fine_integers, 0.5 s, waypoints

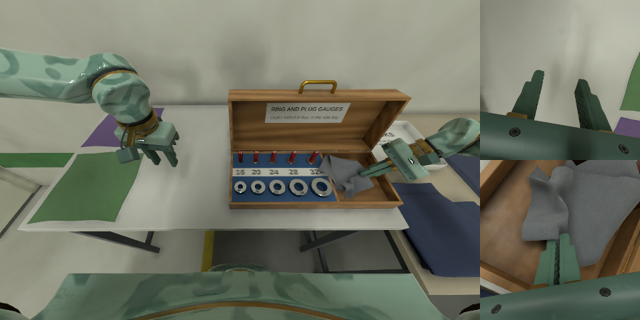R 411 -402 38, -1 61 -80, 64 61 46, 3. L 397 201 128, 0 1 -100, 12 99 1, 38. Base. Head 0 54. Camera 148 0 479, 58 0 -81, 0 -100 0
41070,-40200,3769,-9441,-26112,-8737,251,39654,20118,12836,-1918,-31313,-88,3848,0,0,0,9,9490

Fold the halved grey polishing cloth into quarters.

41128,-40708,3339,-9524,-26024,-8871,494,39658,20142,12826,-1919,-31310,-87,3848,2,-15,0,23,9489
